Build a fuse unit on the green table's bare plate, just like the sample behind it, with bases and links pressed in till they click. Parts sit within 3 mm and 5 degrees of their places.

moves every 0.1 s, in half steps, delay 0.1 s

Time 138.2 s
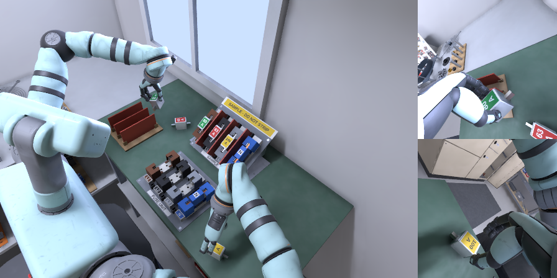C549 R503682315499600502449501414045t513511605i518568605m504568605e534636267 L448663439525597500595476481023t513480604i517444605m504444605e388602428

L501496437490436499500
R498498499498500499500 L502498439489438500500
L504498442489440500500
L505500444489442502500e512518508
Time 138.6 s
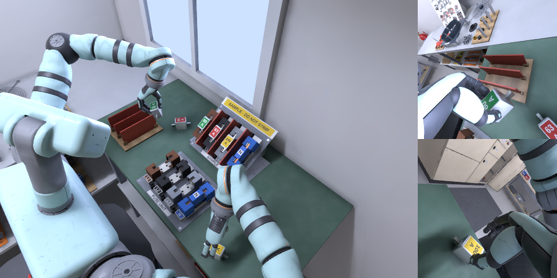C549 R504682314499600500450499414045t513511605i518568605m504568605e534636267 L449663426524597505593476527023t513480604i517444605m504444605e390605430

L505500444488442504500e509520510
L507502445487442506500e511522510
L508502448487442508500e509522510
L509504450488444511500
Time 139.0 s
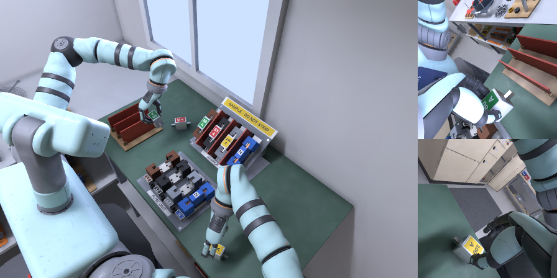C549 R504682314499600500450500414045t513511605i518568605m504568605e534636267 L451663415517598506573483566023t513480604i517444605m504444605e391609432

L510506453488444511500
L512504453489444513500
L512506453488444515500
L512508455490444518500
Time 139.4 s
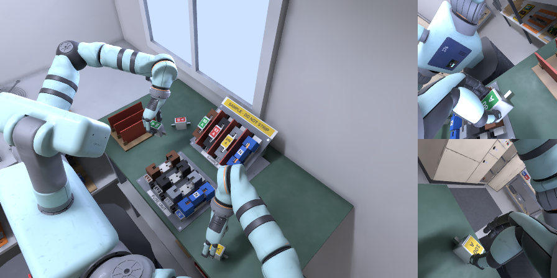C549 R504682314499600500450500414045t513511605i518568605m504568605e534636267 L453665405505600503541495591023t513480604i517444605m504444605e392613433

L513508458491444520500
L513510458491444520500e508510503
L514510460491444520500
L515510465493444521500
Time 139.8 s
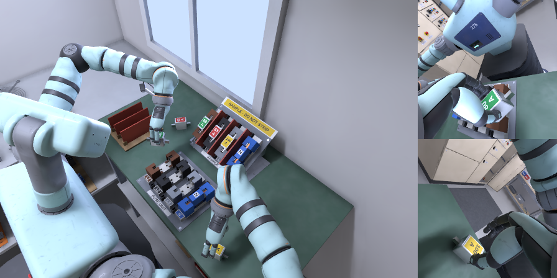C549 R504682314499600500450500414045t513511605i518568605m504568605e534636267 L456668396489599496500504600023t513480604i517444605m504444605e393615434

L514512467495444521500
L513514469496442522500
L512514472497444520500
L512514479496448518500
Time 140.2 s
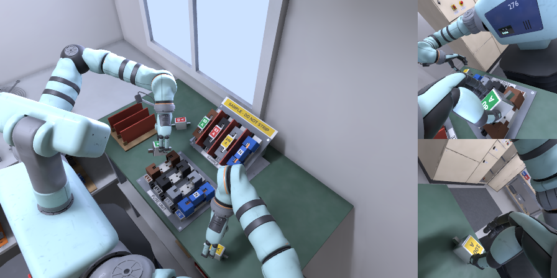C549 R504682314499600500450500414045t513511605i518568605m504568605e534636267 L459671389476596487459503591023t513480604i517444605m504444605e393616435

L507512486497454514500
L503510491499464508500
L502506494499474504500
L499502497499486502500
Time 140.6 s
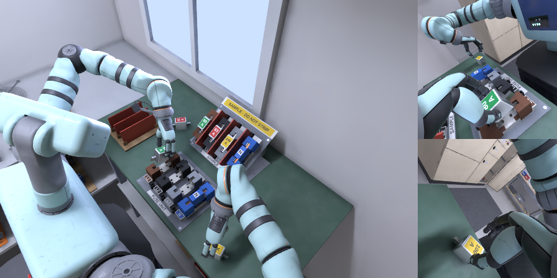C549 R504682314499600500450500414045t513511605i518568605m504568605e534636267 L460674387474594478435500576023t513480604i517444605m504444605e390616435

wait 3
Lt502474491m500509497
hold
R496498501 L498498499
hold
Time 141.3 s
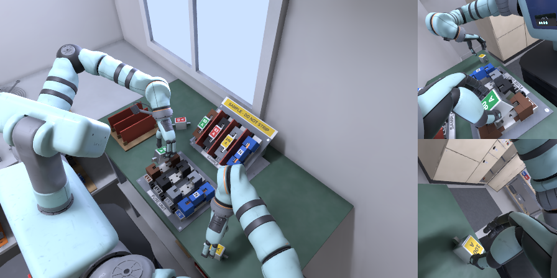C549 R504682314499600500449500414045t513511605i518568605m504568605e534636268 L460674387474594478434499575023t512480604i517444605m503444605e390616435

hold
L498496499
hold
L498498499
L498504499499500497500
L496512499
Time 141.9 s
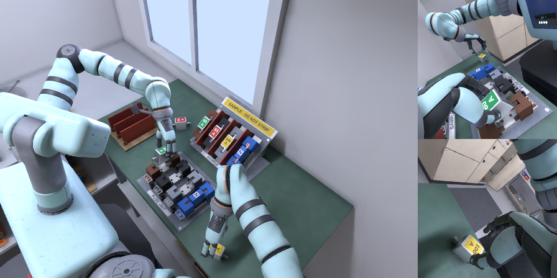C549 R503682314499600500450500414045t513511605i518568605m504568605e534636268 L460675387475594477434500575023t512480604i517444605m503444605e390617435

L496516499
L498516499500502500500
L500510500
L501502503503500497500
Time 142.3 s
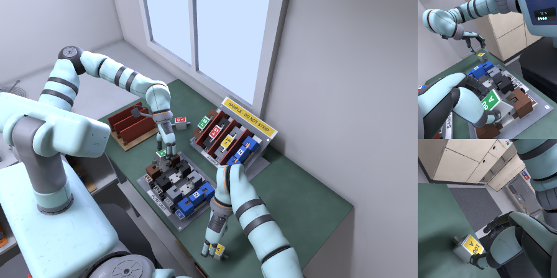C549 R503682314499600500450500414045t513511605i518568605m504568605e534636268 L460679387475594477434501575023t512480604i517444605m503444605e390619436

L496500499511500487500
L491502495518500479500
L490506492521500476500
L492506493523498476500e484476492
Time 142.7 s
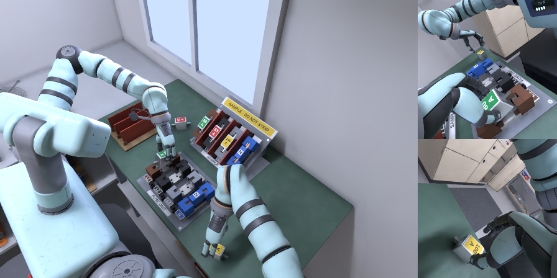C549 R503682314499600500450500414045t513511605i518568605m504568605e534636268 L460680387485598486434501575023t512480604i517444605m503443605e386616435

L491506495520500480500
L493506495515500482500
L495508496508500490500
L494510498503500497500
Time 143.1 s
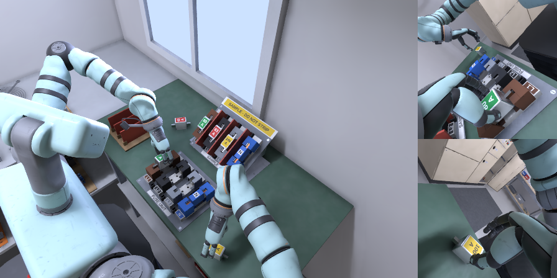C549 R503682314499600500449500414045t513511605i518568605m504568605e534636268 L459682386500600499434500575023t513480604i517444605m503444605e384613434

L496510499
L496508499
L496504499
hold
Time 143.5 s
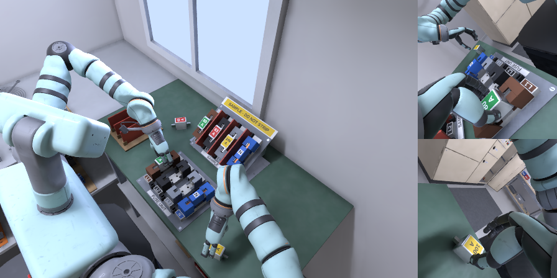C549 R503682314499600500450500414045t513511605i518568605m504568605e534636268 L459685386500600500434500575023t512479604i517444605m503443605e384613434

hold
R497512497t500501500i500499500 L496506499
R497526497501500498500m500499500 L498512499
R497530497 L498516499
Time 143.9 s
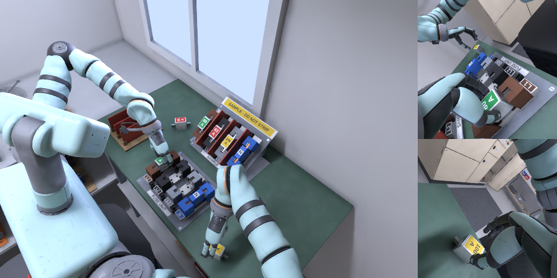C549 R503684314500600500450500414044t513511605i518568605m504568605e534638268 L459685386501600500434500575023t512480604i517444605m503444605e384613434

R499530497 L497520501
R500522500 L497520501
R499512502 L497520501
R499504502
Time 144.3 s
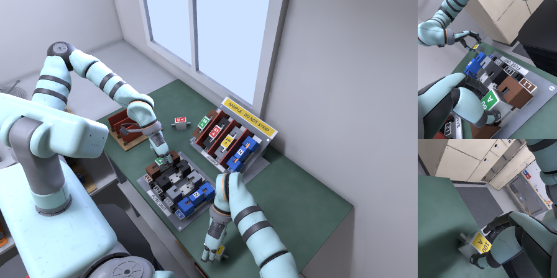C549 R503690313500600500450500414043t513511605i518567605m504567605e535641268 L459686385501600500434500575023t512480604i517445605m503444604e385614434

hold
L496510501
L496502501
L497496501
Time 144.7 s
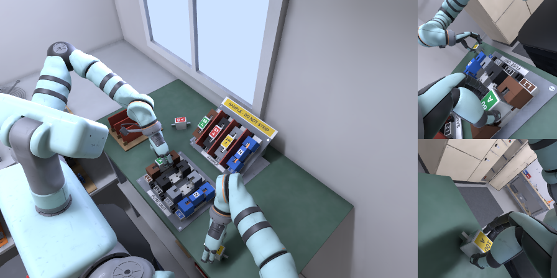C549 R503691314500600500450500414043t513511605i518567605m504567605e535641268 L459686385501600500434500575023t512480604i517444605m503444605e385614434

L496490501
L496490501
hold
hold
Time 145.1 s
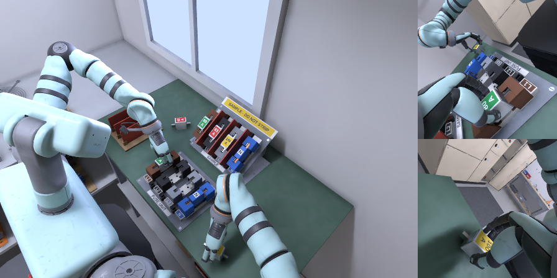C549 R503691314500600500449500414043t513511605i518567605m504567605e535641268 L459685386500600500434500575023t512479604i517444605m503443606e384613434

hold
R496500499t500503500i500497500m500497500 Lt502481494i500514496m500508497
Rt500505500i500495500m500495500 L496492501t501493499i500505499m500503499
R498500499i500495500 L496490501t500501500i500499500m500499500
R498500499t500505500i500495500m500495500 L496488501m500499500
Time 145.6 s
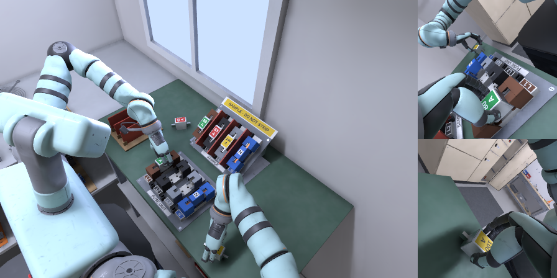C549 R503691314500600500449500414037t513514605i518564605m504564605e535641267 L459685386500600500434500575024t512480604i517442606m503442606e384613434

R496500499t499504500i500495500m500495500 L497486501t500502500i500499500m500499500
R496502499t499504500i500495500m500495500 L498484499t500503500i500499500m500499500
Rt499500500i500495500m500495500 L498476499t500506500i500496499m500496499
R498500499t500499500i500495500m500495500 L497464501i500494499m500494499
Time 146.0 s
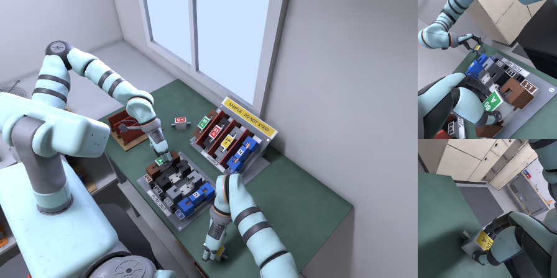C549 R503692314500600500450500414028t513518605i518558605m504558605e535642268 L459682386500600500434500575029t512482604i517440606m503440606e383612434

R498498499t500502500i500499500m499500500 L495452513503508499500t500503500i500496500m500496499
R498496499t501513497i499494498m500498499 L496448530503514497500i500499500
R498492499t502524493i499489496m500496498 L499460557505520498500m500501500
R498490499t503529490i499484494m500492497 L502474577508526496500
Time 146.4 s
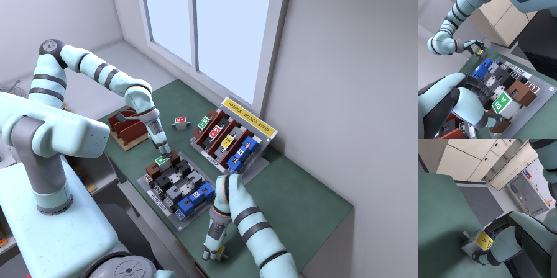C549 R503692314500600500450500414025t513519605i518556605m503557605e535642268 L458672391502600502440500580038t512486604i517435605m503435605e378612434

R498482499t503526491 L506488589510528495500
R498474499502502501500t503526491i499482494m500490497 L509498594510528495500
R491454501505512504500 L515506596508528494500
R482436504507526509500t502526491 L518510598506528494500e534514506
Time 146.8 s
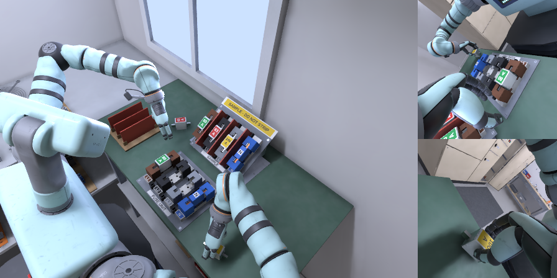C549 R503686314499600502446501416023t513521604i517556605m503556605e534639266 L461671414507599507460496592037t512486604i517436605m503436605e379616435

R473430510515536518500 L523516595505526493500
R465430515520542528500 L527522592500526494500
R458432521520548533500 L527526580498524495500
R456438529516550533500 L523530566498518495500
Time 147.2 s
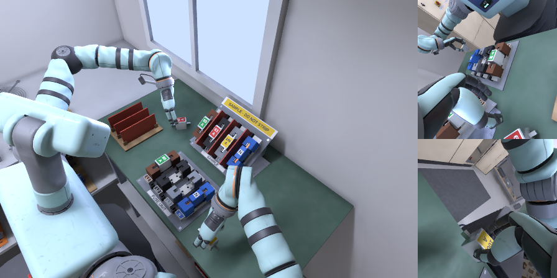C549 R496673317486598515426500433023t513520604i517556605m503556605e533640258 L466675432513599505477498597037t512486604i517436605m503436605e389621437

R455444537508550531500 L516534544499514497500
R454452545501550528500 L508534526501510498500
R459462549491548520500 L502520511
R464470553483546513500
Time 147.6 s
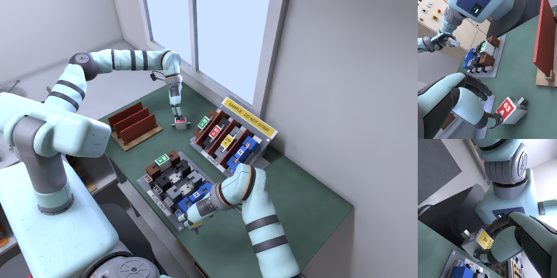C549 R487662326475593526408485464023t513520604i517556605m503556605e533643259 L469682441515599501486501599037t512486604i517436605m503436605e396626437

R468478554478546509500 L498498499
R472484556473544503500
R477492558468544499500
R482500562465546498500
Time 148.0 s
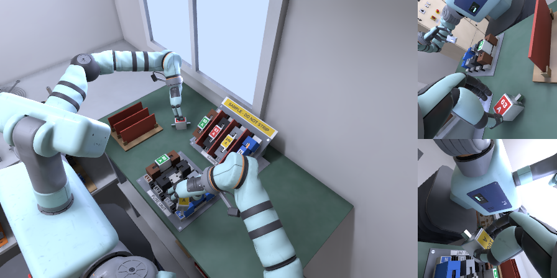C549 R481658338478596515402478500023t513520604i517556605m503556605e535642271 L469682441515599502486500599037t512486604i517436605m503436605e396626437

R486506563463546495500
R489514566462548495500t501527491m501491496
R495524568461550497500
R501534568463550497500
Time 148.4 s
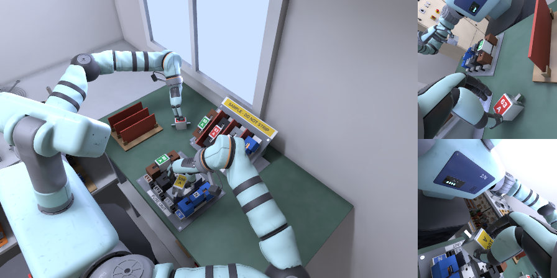C549 R478661352483598493409487539023t512520604i517556605m503556605e535640285 L469682441515599502486500599037t512486604i517436605m503436605e396626437

R506542560468546499500
R507546547474542501500
R506544532482534502500
R505538517491524501500
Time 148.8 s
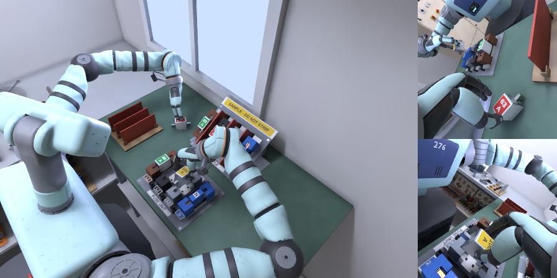C549 R479670363477594477427499568023t511520604i517556605m503557605e534642292 L469682441515599502486500599037t512486604i517436605m503436605e396625437

R502522505498514499500
R498506499
hold
hold
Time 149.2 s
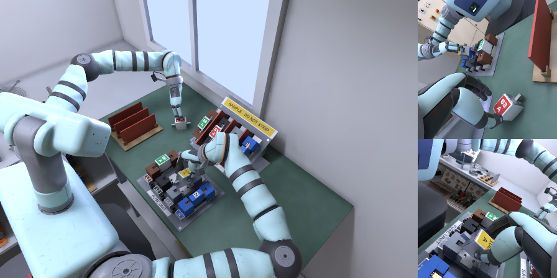C549 R480674365475594477433500574023t511520604i517556605m503557605e534644292 L469682441515599502486500599037t512486604i517436605m503436605e396625437

R501498498500504500500
R503500499501508498500
R501506498
R499512497
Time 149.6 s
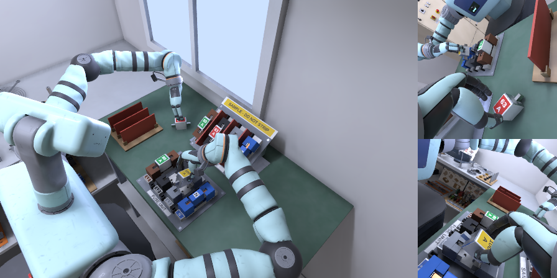C549 R480675365475594478436501576023t511520604i517556605m503557605e534644291 L469682441515599502486500599037t512486604i517436605m503436605e396625437

R499514497
R498514499
R500510500
R502504501503500497500
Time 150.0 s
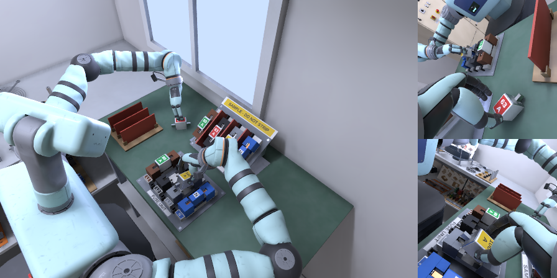C549 R480679365475594478435501576023t511520604i517556605m503557605e534646291 L469682441515599502486500599037t512486604i517436605m503436605e396626437

R497500497510500489500
R492502493517500481500e502500488
R493506491521500476500
R493506491523500476500
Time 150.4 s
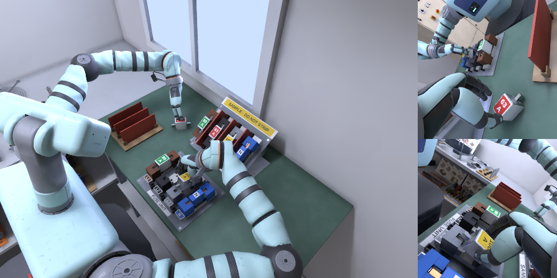C549 R480680365484598487436500576023t511520604i517556605m503557605e535645288 L469682441515599502486500599037t512486604i517436605m503436605e396625437

R494506494520500480500
R494508494515500482500
R496508494508500488500
R497508497503500497500
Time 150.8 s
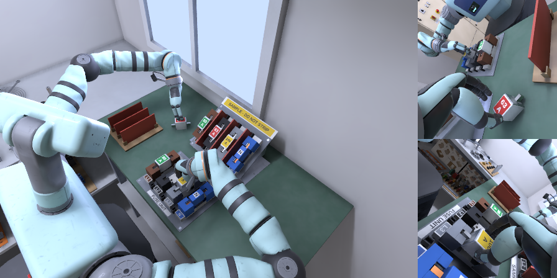C549 R479682364499600500435499576023t511520604i517556605m503557605e535644286 L469682441515599502486500599037t512486604i517436605m503436605e396626437

R497510497
R499508497
R499504497
hold
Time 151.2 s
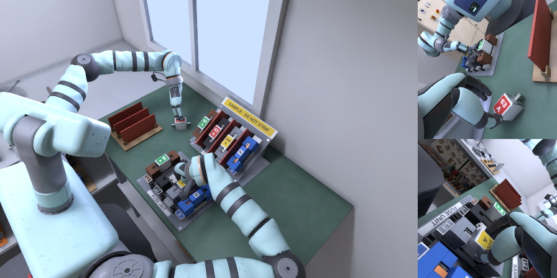C549 R478685364499600501435499576023t511520604i517556605m503557605e535645286 L469682441515599502486500599037t512486604i517436605m503436605e396626437

hold
hold
R499506497t504527490 L501512496t501503500i501497500m500497500
R499512497 L501526496499500502500
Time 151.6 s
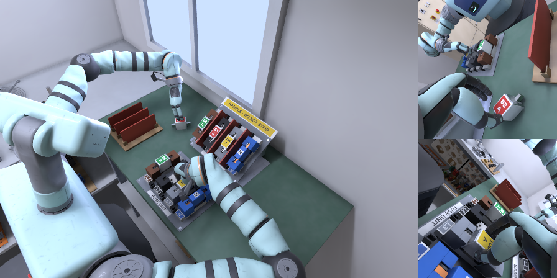C549 R478685363500600501435499576023t511520604i517556605m503557605e535645286 L469682441515599502486500599037t512486604i517436605m503436605e396626437

R499518497 L499532496
R501520498 L499532497t500501500i500499500
R501520498 L501524498
R501522498 L501514498
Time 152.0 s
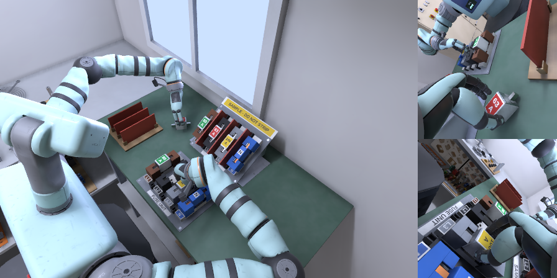C549 R478686363500600501435499576023t511520604i517555605m503556604e535646286 L469690441514599502486500599042t513489604i518433605m503433605e397630437

hold
R501518498
R501510498 L502498501
R501502496
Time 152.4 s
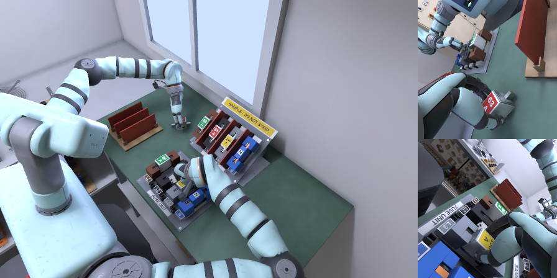C549 R478686364500600501435499576023t511520604i517555605m503556604e535646286 L469691440514599502486500599042t513489604i518433605m503433605e398630437

R501496496
R499492497
R499492497
R499492497
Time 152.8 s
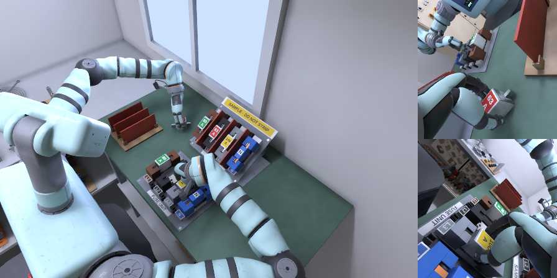C549 R478685364499600500435499576023t511520604i517556605m503557605e535646286 L470691441514599502486500599042t513489604i518433605m503433605e397630438

hold
hold
R499492496t503520494i500487496m500493498 Lt500497500i500503500m501503500
R502492494t501507499i500495499m500498499 L497500497t500495500i500505500m501505500
R501490496t500499500i500501500m500500499 Lt500495500m500505500
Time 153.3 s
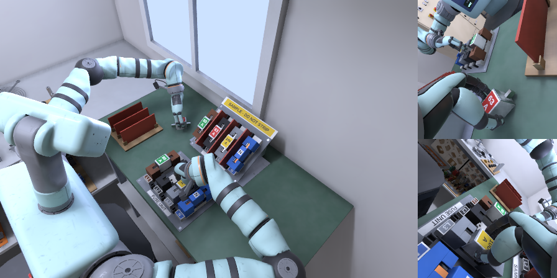C549 R478685363499600501435499576023t511521604i517557605m503557605e535646286 L470691441514599502486500599040t513488604i518435605m503435605e397630438

R499490496t500498500m500501500 L499500497t500495500i500504500m500505500
R499488496t500498500i500501500m500501500 Lt500496500i500504500m500505500
R501484496t500497500i500501500m500501500 L499500496t500496500i500504500m500505500
R501474498t500494500i500504500m500505500 L499502496t500496500i500504500m500505500
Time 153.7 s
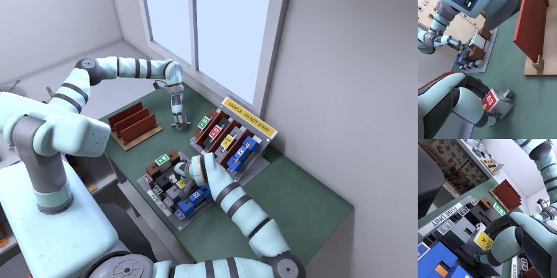C549 R479683363500600501435499576028t511519604i517560606m503560606e535644285 L469692441514599502486500599029t513482604i518440605m504441605e397630438

R501464496t501495500i500505499m500506499 Lt500496500i500504500m500499500
R518454485501504498500t501497500i501504499 Lt500501500i500504500
R540448472501510498500t501500500m500501500 L498496499t500494499i500502499m500503499
R565454455500518500500i501500500m500499500 L499492497t501484496i499509497m500507498
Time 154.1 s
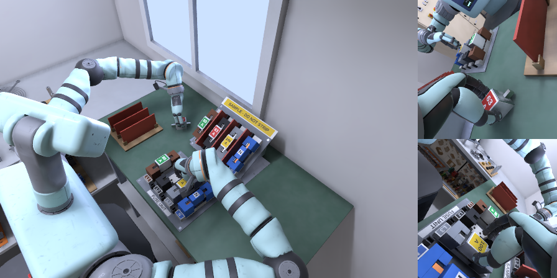C549 R482675361500600501437499578038t512514604i517564605m503566605e535639280 L469692441514599502486500599027t513482605i518442605m504441605e397630438

R583464440498522499500 L499488497t502474492i499515495m500510497
R592472433497524497500e480464395 L499482496t502473491i499516495m500509497
R594476434495524496500e474468406 L498474495500502500500i500517495m500510497
R594480434492524497500e470476417 L491462488501514496500
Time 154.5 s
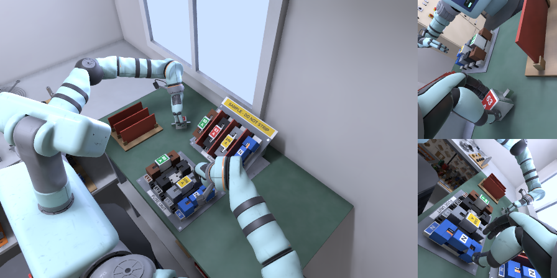C549 R500668349502600500451501587037t512514604i518564605m503565605e531632257 L470690441514599502487500599023t513479604i517443605m503443605e397629437

R594484432491526497500e467474427 L488450479503530492500t502474490
R594486432489528496500 L483444464501546490500
R592490431491528497500 L478446450502556488500
R593490429495528496500 L476446443500560487500
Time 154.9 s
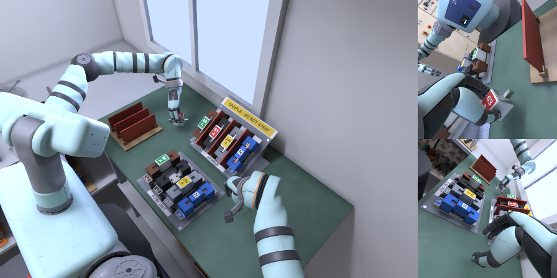C549 R521665334502600493469507595037t512514604i518564605m503565605e523627242 L467680435521598498513499599023t513479604i518443605m503443605e395623436

R591490428499528497500 L477452439498562489500
R581492433504528499500 L482458436497564490500e515474486
R569494442508528501500 L485462435496564492500e527472484
R555496454510522501500 L489466437494564494500e529476483
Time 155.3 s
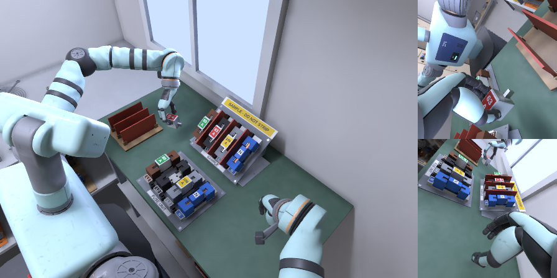C549 R540663320501600495490506599037t512514604i518564605m503565605e514621231 L463670421525596486557497582023t513479604i519443605m503443606e397617434

R537496467510516501500 L490470437491562495500e538480482
R519498481 L495474437491562497500e544480477
L499478438491562497500
L502484439491562497500
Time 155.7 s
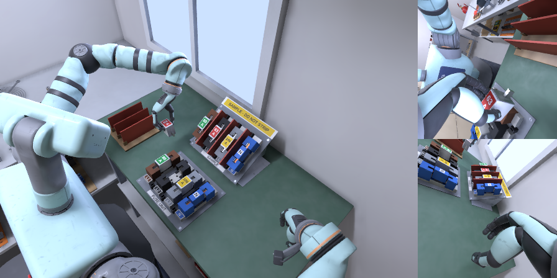C549 R548663314499600500500500600037t512514604i518564605m503565605e511620229 L462664405517593468591498542023t513479604i519443605m503443606e406612429

L504486440490562499500
L506490441489562500500
L507494443492562499500
L511500445492562499500
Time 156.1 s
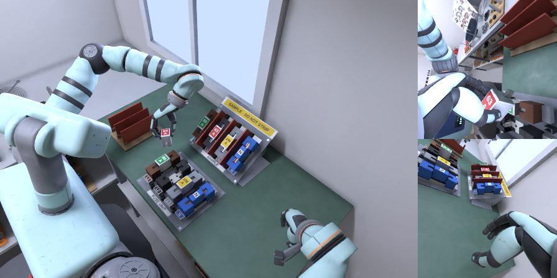C549 R547663314500600500500500600037t512514604i518564605m503565605e511620229 L463662393501591458600499501023t513479604i519443605m503443606e418608421

L516506444493562502500
L519514447496562501500
L519520452497560501500
L519528460497556501500
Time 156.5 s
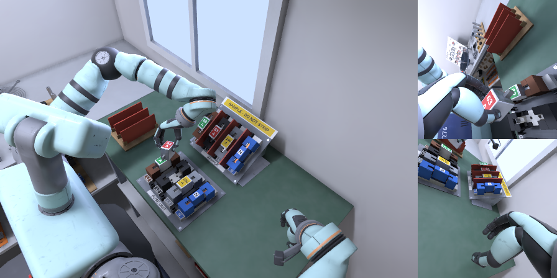C549 R548663314500600500500500600037t512514604i518564605m503565605e511620229 L468666380477589460587500450023t513479604i519443605m503443606e431605407

L515532469499548502500
L509534480499538502500
L503530491497526501500
L499516496498514499500i498517494m501511496
